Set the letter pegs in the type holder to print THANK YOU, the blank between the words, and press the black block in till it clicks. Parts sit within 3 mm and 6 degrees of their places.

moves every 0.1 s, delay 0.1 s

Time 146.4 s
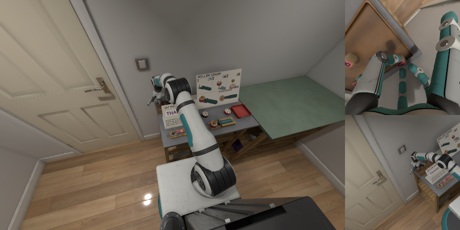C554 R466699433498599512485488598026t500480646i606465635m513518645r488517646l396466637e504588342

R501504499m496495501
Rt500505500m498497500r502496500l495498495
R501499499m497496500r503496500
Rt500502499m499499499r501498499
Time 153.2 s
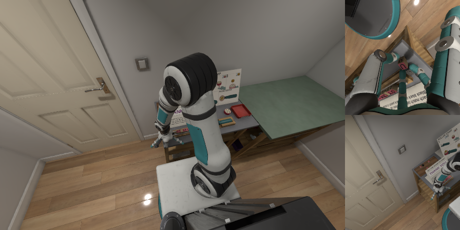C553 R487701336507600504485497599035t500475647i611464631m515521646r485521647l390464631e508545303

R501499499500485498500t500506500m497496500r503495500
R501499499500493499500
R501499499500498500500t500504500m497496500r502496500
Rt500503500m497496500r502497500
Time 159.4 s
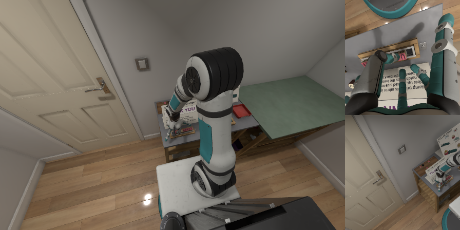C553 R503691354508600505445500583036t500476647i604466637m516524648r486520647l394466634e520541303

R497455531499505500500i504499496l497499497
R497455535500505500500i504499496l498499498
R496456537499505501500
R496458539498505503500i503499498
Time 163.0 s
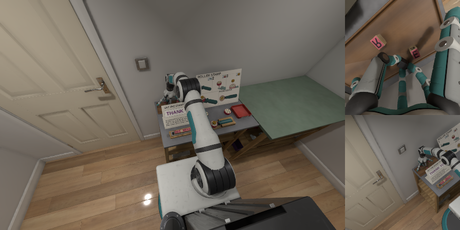C554 R488701434492600497477501597022t500481647i610464631m512516647r488516647l387463629e515591348

Ri499500500r501499499l505502504
R501498499
R501495498500498500500i501500499
R501490497500496500500l502501502
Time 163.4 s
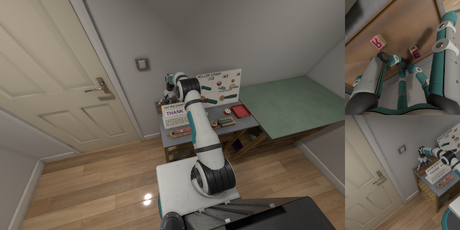C554 R488701434492600497477501597022t500482646i606465635m511515646r489515646l392465633e515591348

R500482495500494500500
R500473493500490500500
R500462490500486500500
R500455487500483500500
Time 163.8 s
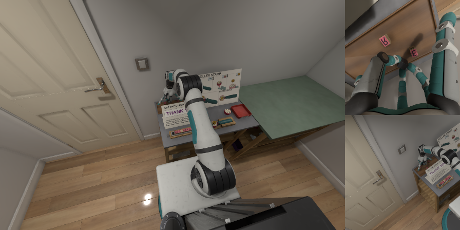C554 R488692432493600497465501594022t500482646i605466636m511515646r489515646l394466635e516586345

R499449485500480500500
R500446483499477500500
R501446479499474500500
R502451473500471500500
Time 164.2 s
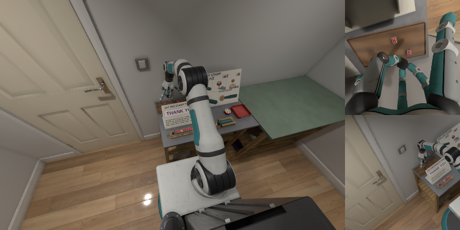C554 R487673426494600495441501581022t500482646i605466636m511515646r489515646l394466635e517572338

R503460464500467500500
R505469456499463500500
R507477450499459499500
R508484446499457499500
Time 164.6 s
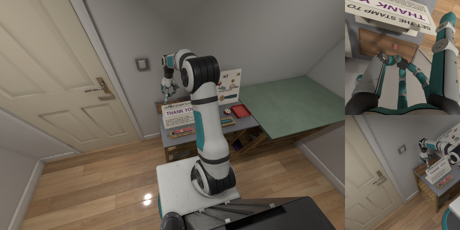C554 R489656411497600493410500544022t500482646i605466636m511515646r489515646l394466635e519556325

R508490443499457500500
R508496442499457500500
R508500442500457500500
R509503443500457500500
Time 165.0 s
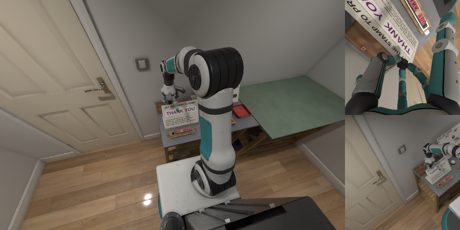C554 R492651385503600493404501473022t500482646i605466636m511515646r489515646l394466635e522543307

R508508447499459500500
R507514452499461500500
R504524462499464500500
R503534472500467500500
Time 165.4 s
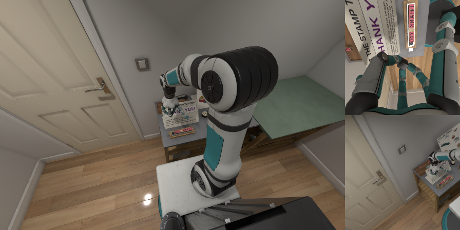C553 R495656363506600496436501423022t500482646i605466636m511515646r489515646l394466635e526536291

R501545483500472500500
R500550491500476500500
R499548497500481500500
R500542500500485500500
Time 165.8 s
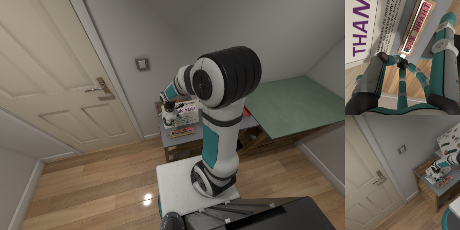C553 R495676357508600498472501404022t500482646i605466636m511515646r489515646l394466635e522538295

R502534501500489500500
R503526501500493500500
R503517501501496501500
R502509501501497501500
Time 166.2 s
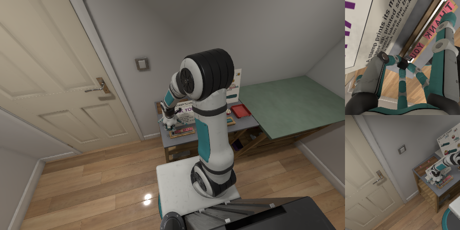C554 R496690358508600499486500401022t500482646i605466636m511515646r489515646l394466635e517543306

R501503500
hold
hold
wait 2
R502500497501500500500
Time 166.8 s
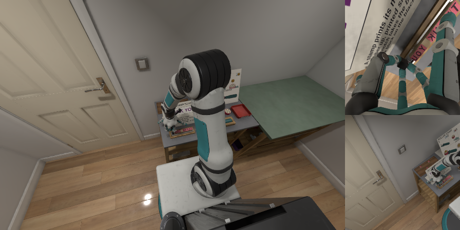C553 R496692358508600500488501401022t500482646i605466636m511515646r489515646l394466635e516544308

R503500494503500501500
R504502490506499501500
R505504487508499501500
R505506487508499501500
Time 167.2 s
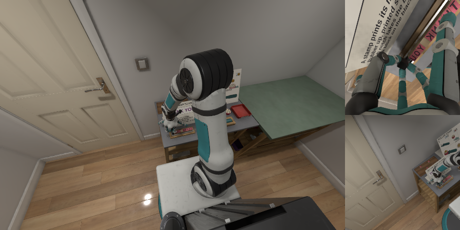C554 R496692356507600504489505401022t500482646i605466636m511515646r489515646l394466635e517543305

R503506489507499502500
R502505493
R502503497
R504501499
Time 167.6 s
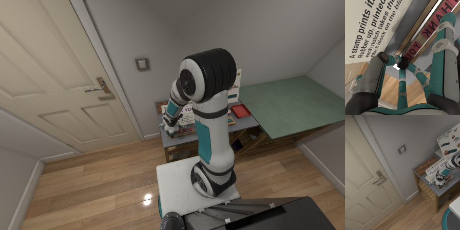C553 R497695352505599514490514401022t500482646i605466636m511515646r489515646l394466635e516542303

R505500500
R504500500
R503501500
R502501500
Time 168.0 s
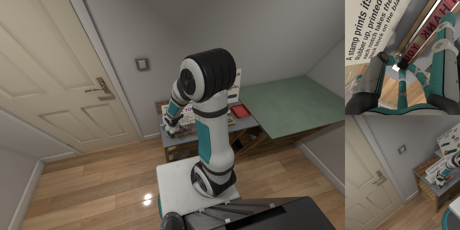C553 R499696352505599514490514402022t500482646i605466636m511515646r489515646l394466635e517542304

R501501499
R501501498
R502500497
R502500498499500500500
